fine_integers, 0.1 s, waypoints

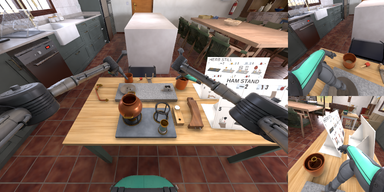R 687 -299 902, 47 -10 -88, -11 -99 5, 96, tips 15 -23 117, 21 117 118, 4 118 119, -13 118 115, -28 115 94. L 761 163 886, 33 -35 -88, -74 -68 -1, 96, tips 15 11 123, 24 -105 125, 6 -105 125, -10 -40 66, -21 -39 59. Base. Head 0 38. Camera 143 -1 1291, 70 0 -71, 0 -100 0
68673,-29888,90215,29672,-1491,7531,9600,1489,-2317,11721,2083,11696,11757,414,11793,11917,-1261,11823,11470,-2848,11482,9441,76113,16325,88606,26294,-11575,6745,9600,1487,1118,12302,2375,-10463,12470,595,-10516,12492,-1018,-3997,6579,-2141,-3897,5922,0,0,0,-11,6635

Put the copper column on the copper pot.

68694,-29864,90311,29668,-1488,7532,9600,1496,-2319,11720,2084,11630,11737,412,11753,11834,-1267,11882,11465,-2863,11435,9485,76116,16358,88603,26290,-11572,6747,9600,1492,1119,12301,2380,-10463,12486,596,-10501,12494,-1020,-3997,6584,-2112,-3899,5930,4532,-971,1,-100,6562
